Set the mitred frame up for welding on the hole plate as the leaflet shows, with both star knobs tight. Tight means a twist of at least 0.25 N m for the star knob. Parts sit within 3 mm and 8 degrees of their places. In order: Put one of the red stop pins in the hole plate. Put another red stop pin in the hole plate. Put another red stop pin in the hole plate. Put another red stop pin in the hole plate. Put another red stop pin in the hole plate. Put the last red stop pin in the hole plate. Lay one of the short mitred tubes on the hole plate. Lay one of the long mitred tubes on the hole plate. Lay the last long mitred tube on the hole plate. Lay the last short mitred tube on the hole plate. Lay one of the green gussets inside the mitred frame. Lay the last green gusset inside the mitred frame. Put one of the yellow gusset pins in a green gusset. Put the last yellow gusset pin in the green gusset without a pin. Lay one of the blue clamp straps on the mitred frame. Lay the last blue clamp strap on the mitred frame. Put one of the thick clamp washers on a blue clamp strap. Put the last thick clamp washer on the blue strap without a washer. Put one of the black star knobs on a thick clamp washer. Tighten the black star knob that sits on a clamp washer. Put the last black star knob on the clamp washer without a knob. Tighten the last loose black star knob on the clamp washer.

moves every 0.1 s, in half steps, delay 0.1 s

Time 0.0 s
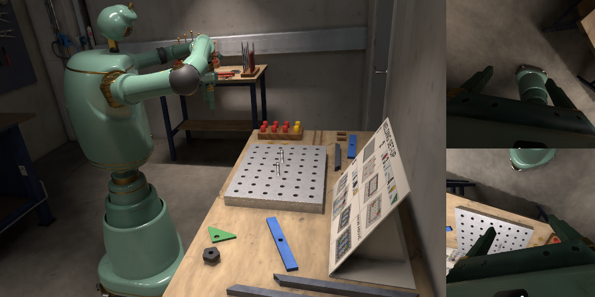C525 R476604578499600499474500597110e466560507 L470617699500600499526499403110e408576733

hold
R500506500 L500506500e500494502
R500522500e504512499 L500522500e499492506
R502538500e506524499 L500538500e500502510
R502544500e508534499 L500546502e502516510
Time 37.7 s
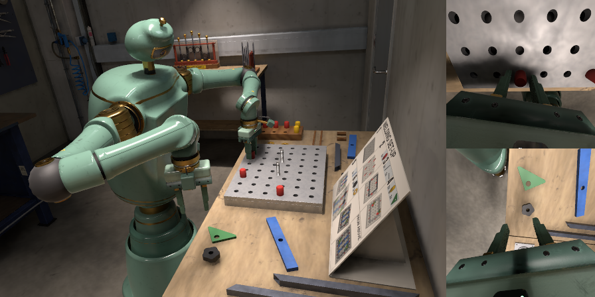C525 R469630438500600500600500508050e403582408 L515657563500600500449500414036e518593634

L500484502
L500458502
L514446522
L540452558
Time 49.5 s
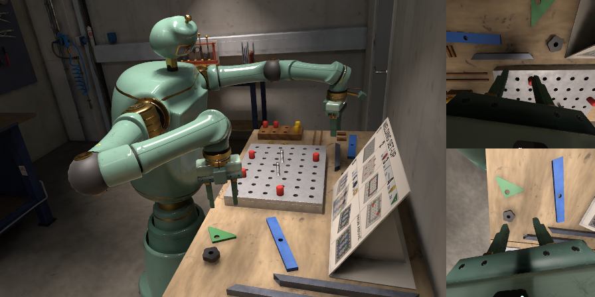C525 R488630442500600500600500508050e422583412 L593633549500600500449500414050e545581602

L488502526500500500494
L475504555
L462506587
L452508611
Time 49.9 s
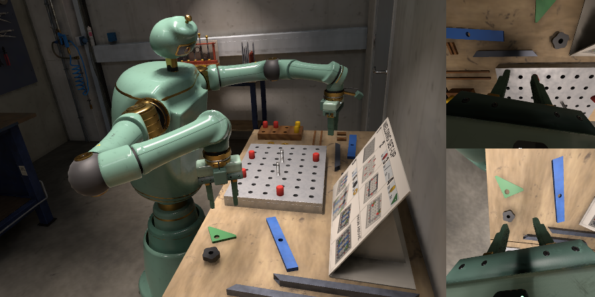C525 R488630442500600500600500508050e422583412 L591634554500600500449500414044e544582610

L445510623
L444512625
L444512627
L442510629
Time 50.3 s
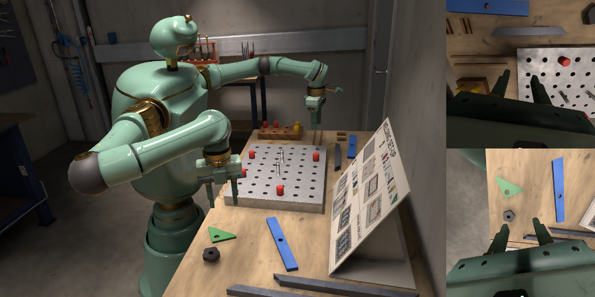C525 R488630442500600500600499508050e422583412 L579636582501600500449500414044e534583644

L444510627
L444510625
L444510627
L444510627500500502500
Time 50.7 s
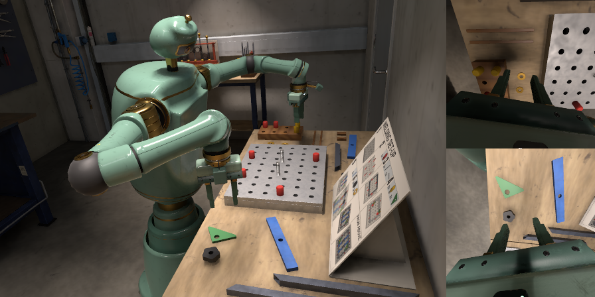C525 R488630442500600500600500508050e422583412 L568638606501600500449501414044e521584661

L446512625
L445516621
L454522599500500502500
L467528572
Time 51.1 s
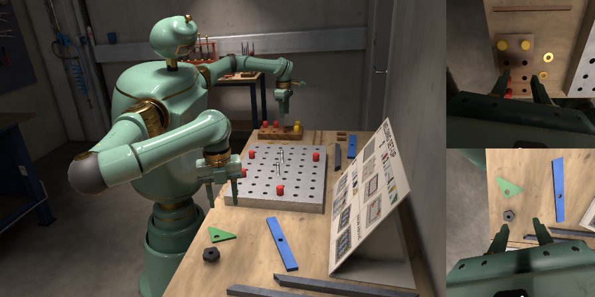C525 R488630442500600500600499508050e422583412 L555642635501600500449500414044e495585678

L484528539
L494522513
L498512502
hold
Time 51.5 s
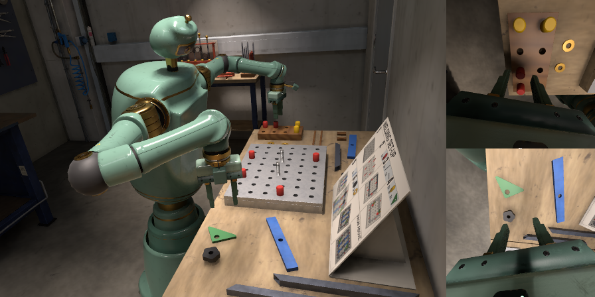C525 R488630442500600500600500508050e422583412 L552647642500600500449500414044e491585680

hold
hold
hold
L490502502
L483510505
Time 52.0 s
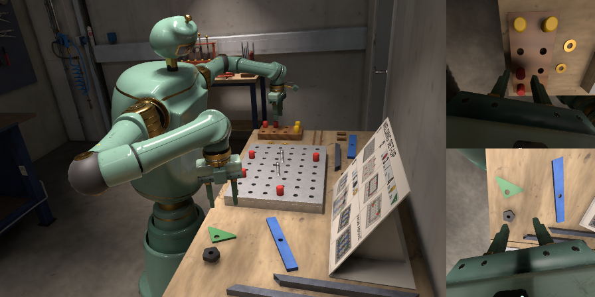C525 R488630442500600500600500508050e422583412 L552648642500600500449500414044e491585680

L485536505
L490556504
L496548503
L498528500
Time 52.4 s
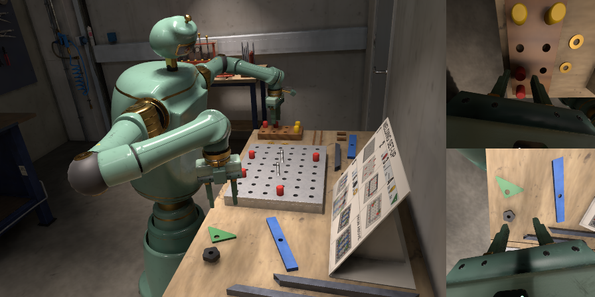C525 R488630442500600500600500508050e422583412 L550656643500600500449500414044e490585680

hold
L500502500
hold
L500500500500500500470
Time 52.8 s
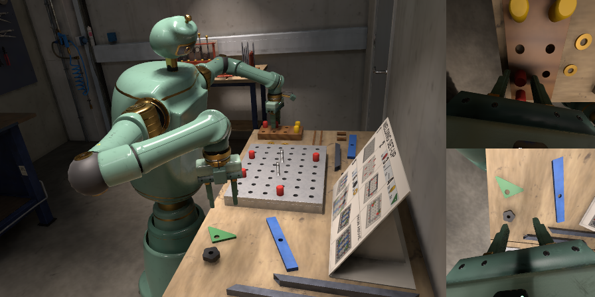C525 R488630442500600500600500508050e422583412 L550658643500600500449500414044e490585680

hold
hold
hold
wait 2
L500472500
